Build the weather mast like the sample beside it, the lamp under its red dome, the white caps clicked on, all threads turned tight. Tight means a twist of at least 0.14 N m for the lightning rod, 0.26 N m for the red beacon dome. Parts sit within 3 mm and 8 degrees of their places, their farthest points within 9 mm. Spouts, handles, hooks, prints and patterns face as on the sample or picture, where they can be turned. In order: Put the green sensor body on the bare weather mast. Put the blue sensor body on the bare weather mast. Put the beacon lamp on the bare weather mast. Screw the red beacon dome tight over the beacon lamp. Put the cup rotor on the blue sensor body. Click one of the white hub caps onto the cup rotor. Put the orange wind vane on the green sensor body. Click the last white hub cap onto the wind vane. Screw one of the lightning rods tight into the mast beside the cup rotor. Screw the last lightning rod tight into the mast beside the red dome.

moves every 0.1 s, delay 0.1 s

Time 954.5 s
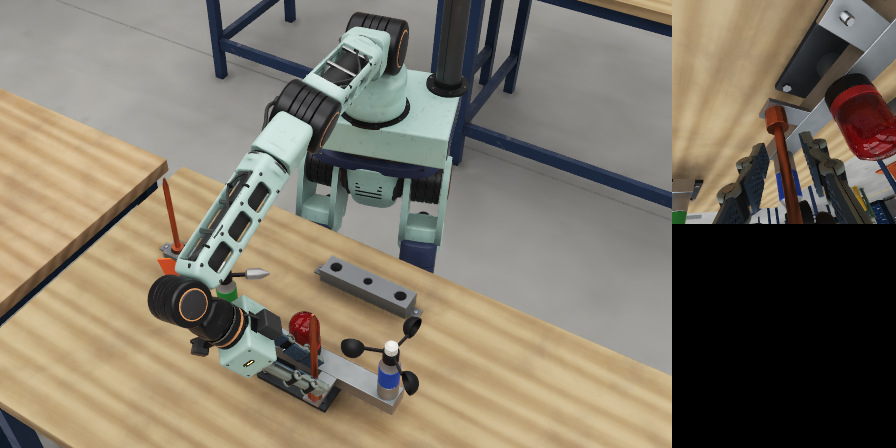C545 R491768424562578512482500598039e489692490

R500514499
R500506500
hold
hold
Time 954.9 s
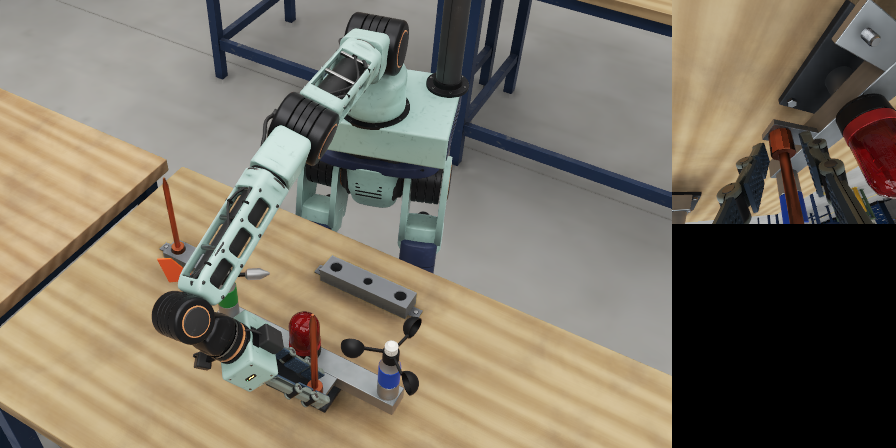C545 R492774424562578512482500598039e489694490

hold
R500500500500500500461
hold
hold
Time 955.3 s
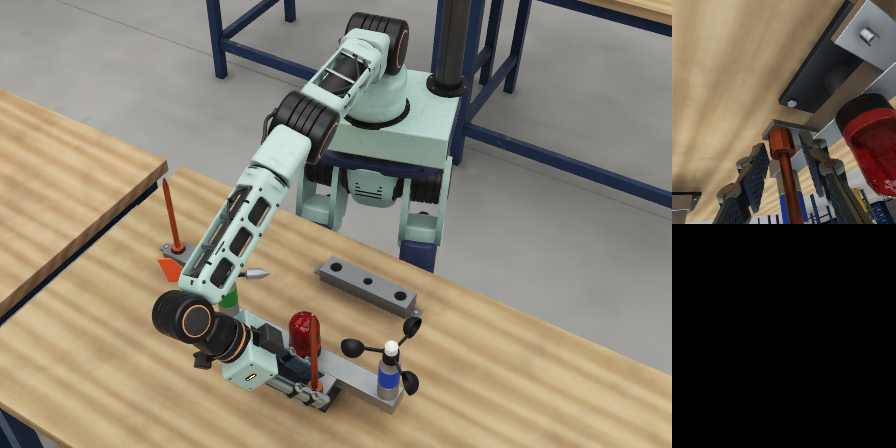C545 R492774424562578512482500598035e489694490

hold
R499500500
hold
hold
